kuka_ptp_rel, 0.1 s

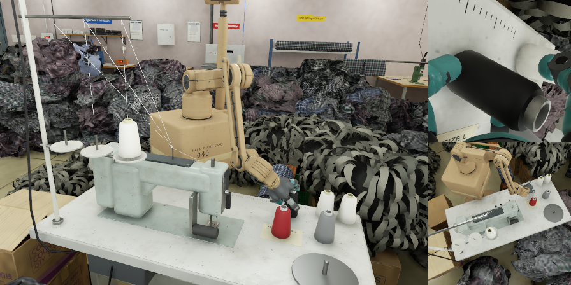R joints 8 79 163 45 85 -43, 619 69 837, 19 68 -71, 78 33 53, 81, tips 0 -50 119, 44 25 119, -44 26 120. Torso joints 248. Camera 1302 -860 1458, -75 58 -33, 60 80 3

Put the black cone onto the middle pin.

GRIP(72.4)
SET_thumb({thumb_x 0.0, thumb_y 1.5, thumb_z 0.0})
SET_index({index_x -1.1, index_y -0.1, index_z 0.0})
SET_middle({middle_x 1.1, middle_y -0.1, middle_z 0.0})
